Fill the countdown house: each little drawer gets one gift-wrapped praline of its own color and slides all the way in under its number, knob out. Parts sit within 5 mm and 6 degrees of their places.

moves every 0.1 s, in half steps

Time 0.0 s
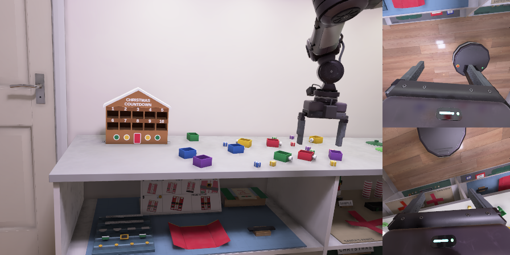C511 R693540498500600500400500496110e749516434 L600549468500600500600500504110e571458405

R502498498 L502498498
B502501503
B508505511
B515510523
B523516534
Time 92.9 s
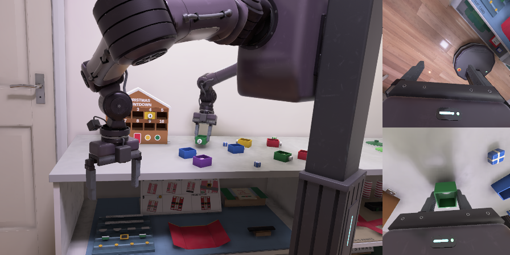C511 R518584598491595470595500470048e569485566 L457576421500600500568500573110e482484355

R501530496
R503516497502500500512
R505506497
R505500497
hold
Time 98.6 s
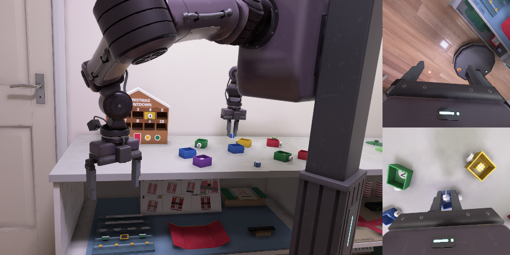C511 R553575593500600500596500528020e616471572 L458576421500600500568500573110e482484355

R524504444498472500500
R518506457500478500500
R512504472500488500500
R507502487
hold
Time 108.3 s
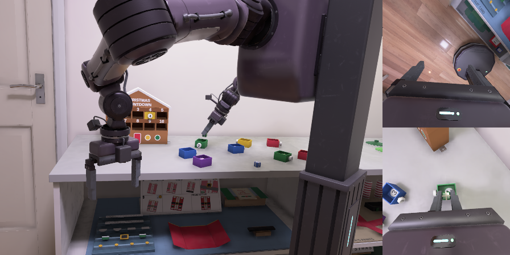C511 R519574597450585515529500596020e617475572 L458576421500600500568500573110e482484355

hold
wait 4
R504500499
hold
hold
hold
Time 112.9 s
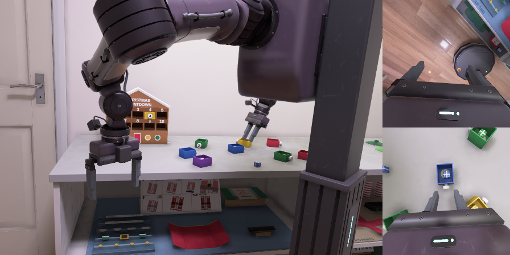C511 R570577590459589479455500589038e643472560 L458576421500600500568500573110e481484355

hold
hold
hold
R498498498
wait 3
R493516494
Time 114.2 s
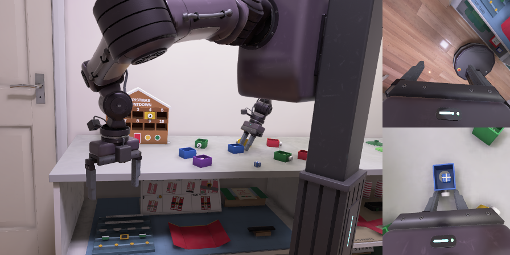C511 R566588588459589479456500590038e636474564 L457576421500600500568500573110e482484355

hold
hold
hold
hold
R500498500500500500492
hold
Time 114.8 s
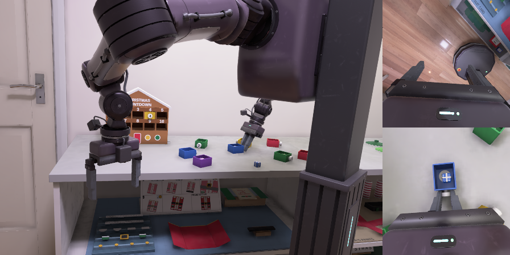C511 R566589588459589480456500590020e636474564 L458576421500600500568500573110e482484355

hold
R500482498
R500464498502502500500
R493454496500506500500
R478450495500514500500
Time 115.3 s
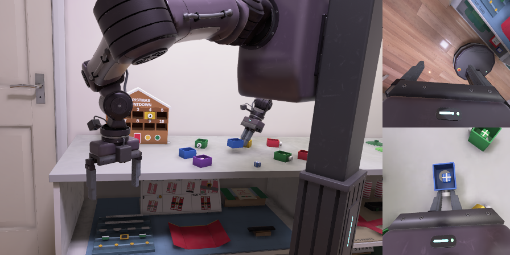C511 R564581588459589482459500591020e639473562 L458576421500600500568500573110e482484355

R457452493500524500500
R437458490500534500500
R427470486500542500500
R423480486500544502500
R424486484500544502500
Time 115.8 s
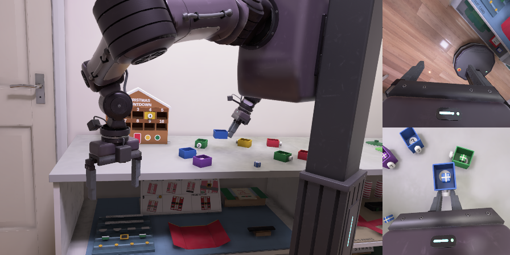C511 R545572585455589497494500600020e638472563 L458576421500600500568500573110e481484355

R422488483500546500500
R424490482500546500500
R424490482502546500500e432500530
R424492482502546500500
R421492485500544500500
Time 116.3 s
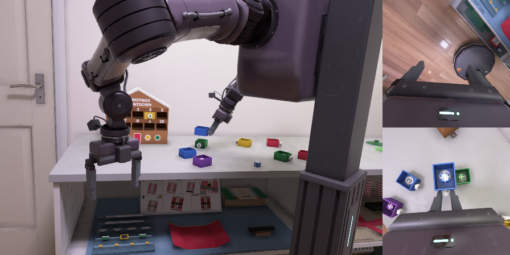C511 R523570580458589517537500593020e622473570 L458576421500600500568500573110e482484355

R423494486500544500500
R423494487500546500500
R423498487500546502500
R422498489500546502500
R424498492500546500500
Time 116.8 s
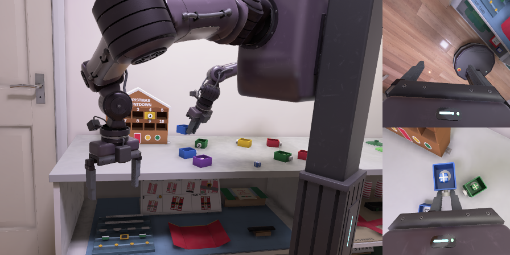C511 R501570577469589533573500568020e593477573 L457576421500600500568500573110e482484355

R423500496500546500500
R420500499500546500500
R422502502500544500500
R425502504502542500500
R433504508502538500500
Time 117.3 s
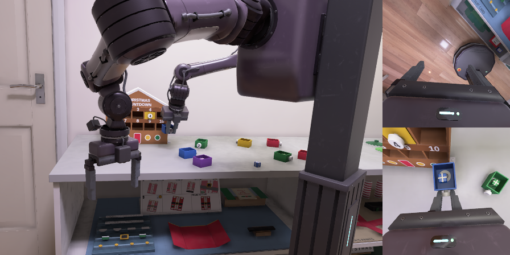C511 R479571578486589543595499532020e561483562 L457576421500600500568500573110e482484355

R452502506502528500500
R472500504500516502500
R491498504500508502500
hold
R502498500
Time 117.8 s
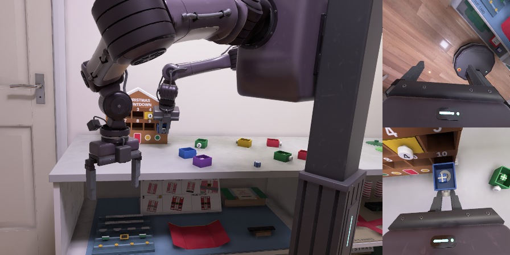C511 R473571579490589544598500521020e550485554 L458576421500600500568500573110e482484355

hold
hold
hold
hold
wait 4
R506498501
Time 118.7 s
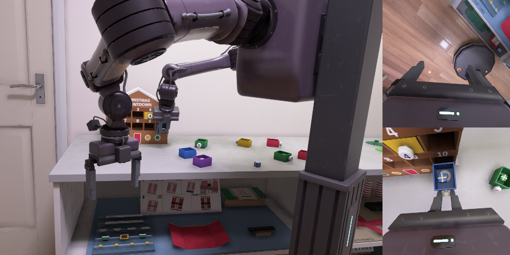C511 R473571579490589544598500521020e550485554 L457576421500600500568500573110e482484355

hold
hold
hold
R504498493497500514500
R503498486492500529500e556498545
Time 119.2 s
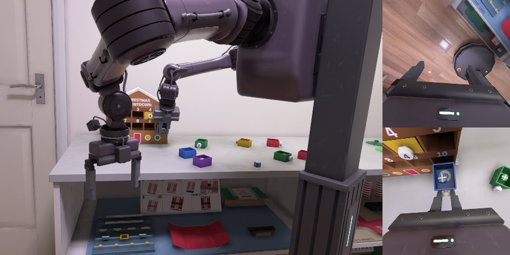C511 R473571578487589544598504521020e553485556 L457576421500600500568500573110e482484355

R505498487489500532500
R509496488492500529500
R528496496496500518500
R538498504
R508500500
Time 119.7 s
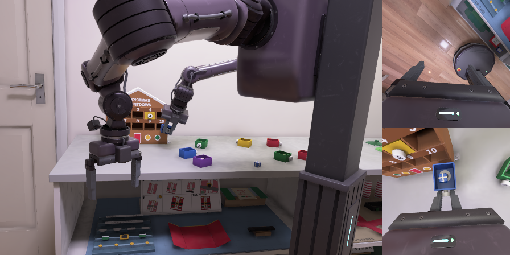C511 R478571576469587539595525520020e569485566 L458576421500600500568500573110e482484355

R473500492
R471498492500500500500
hold
hold
hold
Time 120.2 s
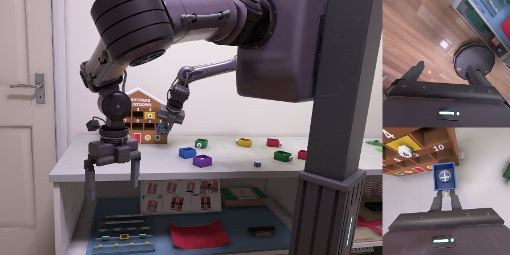C511 R473571575469587538595525520020e565486564 L457576421500600500568500573110e482484355

hold
hold
R501500506503500488500
R501500515505500475500
R501500515508500471500
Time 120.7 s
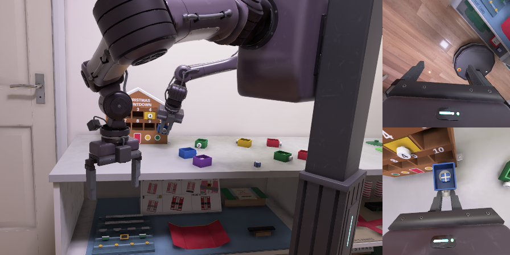C511 R473571577477589540597516521020e559485561 L458576421500600500568500573110e482484355

R501500513508500473500
R502496509506500483500
hold
hold
hold
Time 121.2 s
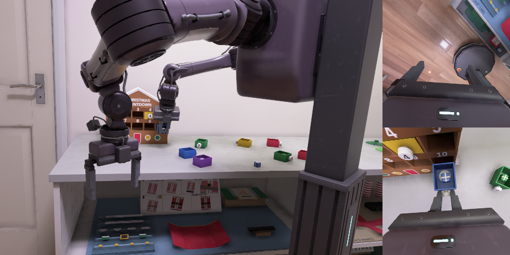C511 R473571579489589544598501521020e551484555 L457576421500600500568500573110e482484355

hold
hold
hold
hold
hold
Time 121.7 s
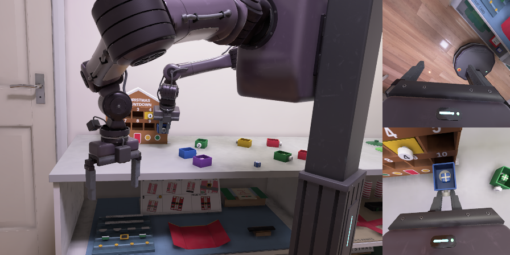C511 R473571579489589544598502521020e551484555 L457576421500600500568500573110e482484355

R502498509
R499498516
R498498520
R499498516
R500498508
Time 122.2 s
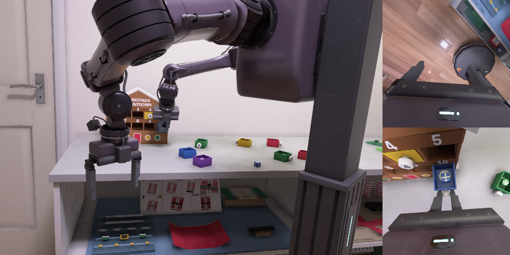C511 R472571583489589543598502521020e550484554 L457576421500600500568500573110e482484355

hold
hold
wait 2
R501498513
R498500526
R494500536
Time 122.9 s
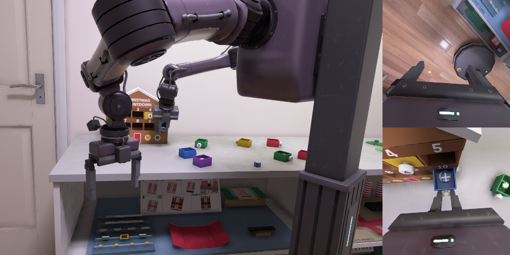C511 R471571586489589544598502521020e549484554 L457576421500600500568500573110e482484355

R493498541
R495498540
R497498534
R499498524
R501498515500500500515
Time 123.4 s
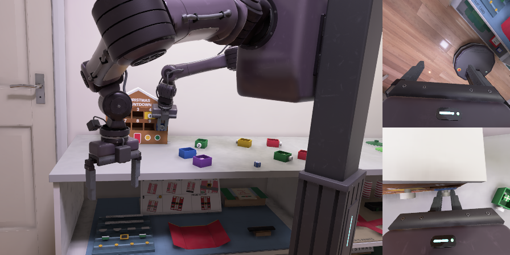C511 R469571595489589544598502521020e546485550 L457576421500600500568500573110e482484355

R503498507
hold
hold
hold
hold
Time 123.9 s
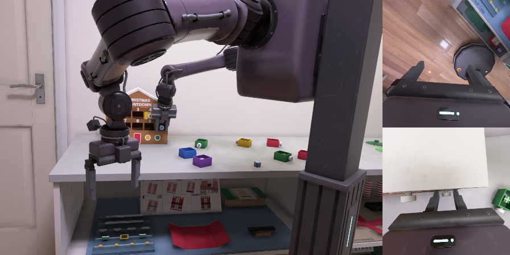C511 R469572596489590543598501521035e545485549 L457576421500600500568500573110e482484355

hold
hold
R506496491
R510494480
R523494470499506504500
R539492470496514507503
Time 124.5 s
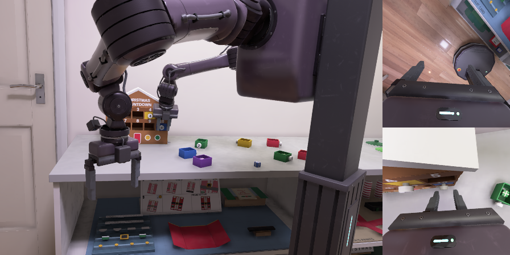C511 R472571592489589543598503518035e549484553 L457576421500600500568500573110e482484355

R561492474492522510500
R580492482487532514500
R590496493486538517500
R592498499486542517500
R594498500484544517500e587502535
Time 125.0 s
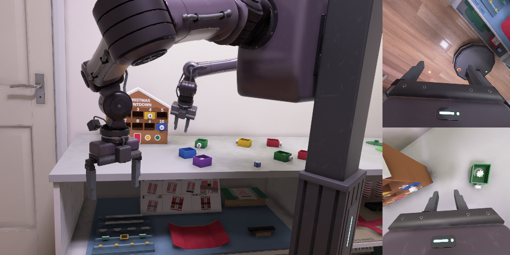C511 R494569589489592537597518483038e571486567 L458576421500600500568500573110e482484355

R592498499484542517500
R594498502485542513500
R594498502483544513500
R592500501483544513500
R594500502485544513500
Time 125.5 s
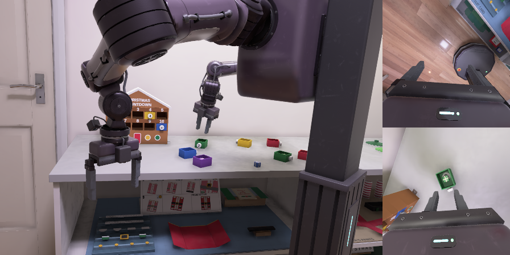C511 R519569589489596527578525443038e596486572 L457576421500600500568500573110e482485355

R594500502485544511500
R592500501486542509500
R592500501486542509500
R592500501484544509500
R592500501484546509500
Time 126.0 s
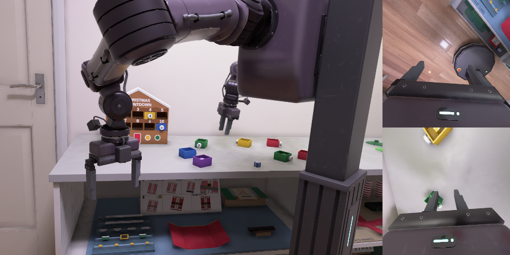C511 R545569590489598518544521413038e621483570 L458576421500600500568500573110e482485355

R590500501486544507500
R592502501486544507500
R592502501484544507500
R592502501485544505500
R590502501485546503500
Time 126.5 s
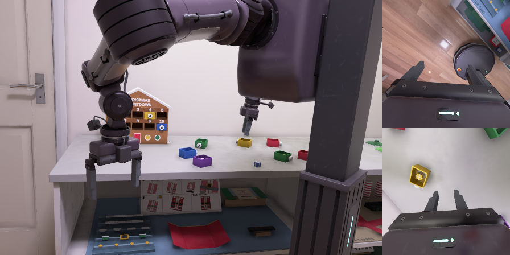C511 R570570590489599509502509400038e641475561 L458576421500600500568500573110e482484355

R590502499485546503500
R592502499485544503500
R590502501485544501500
R590504501486544499500
R592504501486544499500
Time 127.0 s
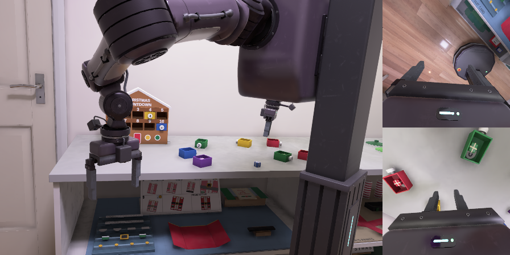C511 R595571591490599499459495409038e652466552 L458576421500600500568500573110e482484355

R592504499486546499500
R590504499486546499500
R590504501486544497500e519490478
R590504501485544495500
R590504501485544495500
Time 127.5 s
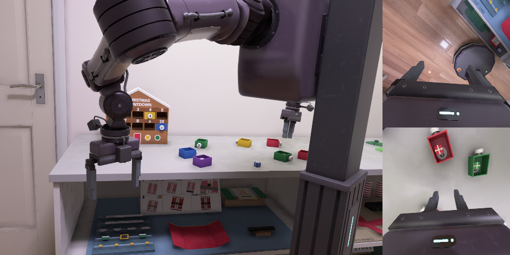C511 R620572591490599489424485437038e657461545 L458576421500600500568500573110e481484355

R592506499485544495500
R590506499487544493500
R590506499488544491500
R590506499486544491500
R590506499486544491500
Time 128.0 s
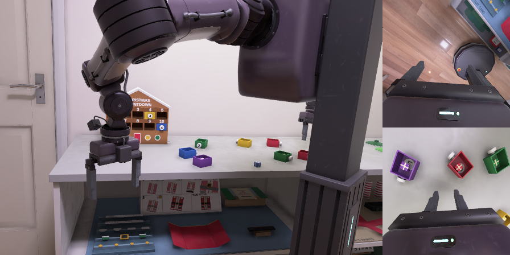C511 R643574591490598481405485473038e658461545 L458576421500600500568500573110e481484355

R590506501486544491500
R590508499486544489500
R588508499486544489500
R586508500488540487500
R578508500488536487500
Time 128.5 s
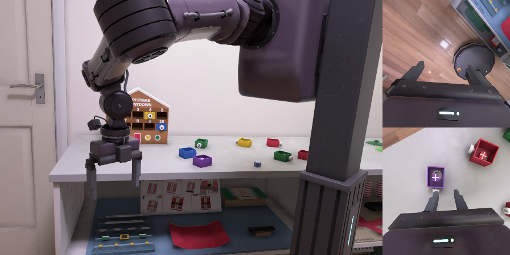C511 R670577592490595471402496519038e652467552 L458575421500600500568500573110e481484356

R557504500492528490500
R537500500495518493500
R519498498
hold
hold
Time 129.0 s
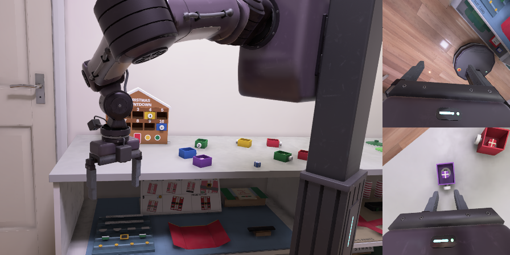C511 R677577592490595469405500530038e647474556 L458575421500600500568500573110e481484355

R500498498500500500500
hold
hold
hold
R498498498
R498502498
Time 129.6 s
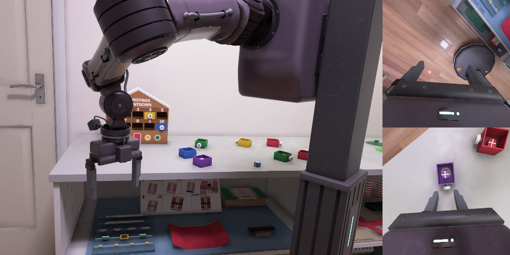C511 R677577592490595469405500530038e647475556 L458575421500600500568500573110e481484355

R497518493
R496534489
R495542487
R495544487500498500475
R498532489
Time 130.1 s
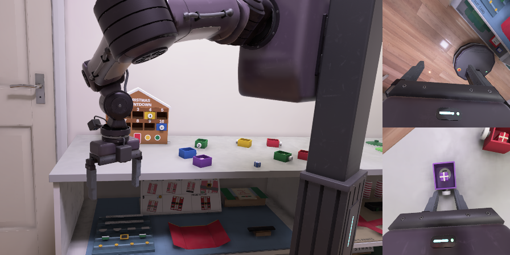C511 R676588590491594468404500529038e647477557 L458575421500600500568500573110e481484356

R499516494
hold
hold
hold
R500498498
R500498498502500500492
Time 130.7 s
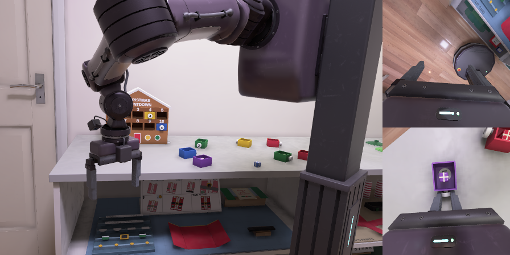C511 R676589590491594469404500529020e646477557 L458575421500600500568500573110e481484356

hold
hold
hold
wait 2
R499498496
hold
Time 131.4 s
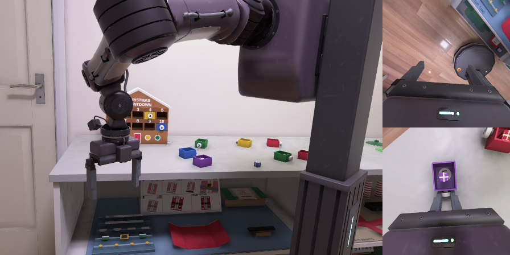C511 R675589589491595469404500529020e647476556 L458575421500600500568500573110e481484355

hold
hold
R500482498
R498464498
R494456499500494500500
R488454497500484500500
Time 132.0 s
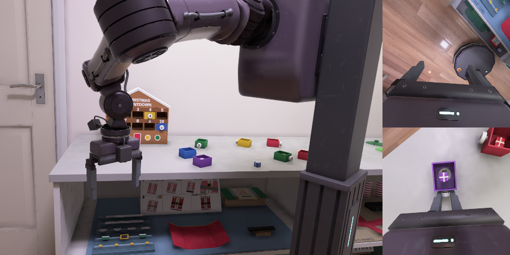C511 R675583590491595469404500527020e649472555 L458575421500600500568500573110e481484355

R477458495500468500500
R468466495498454500500
R462478496498446500500
R458490495500444500500
R458494495500444500500
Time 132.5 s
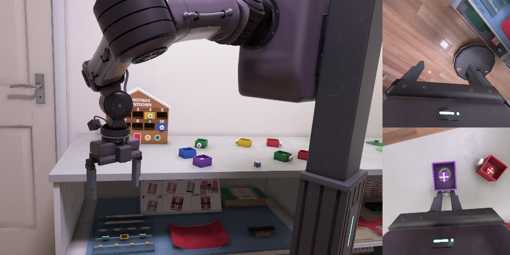C511 R666576589506595468401501484020e653465552 L458576421500600500568500573110e481484356

R458494495500444502500e510492490
R460494495500444502500e508496491
R459496493500444500500e508496491
R457496493500444500500e506494493
R456494495500444500500e503494497
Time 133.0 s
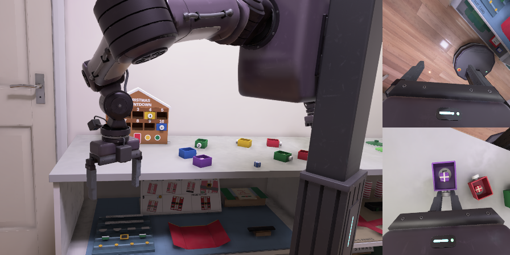C511 R654575588521595476424500435020e655463549 L458576421500600500568500573110e481484355

R454494494500444500500
R452494494500444500500
R452494494500444500500
R452494494500444500500
R452494494500446500500
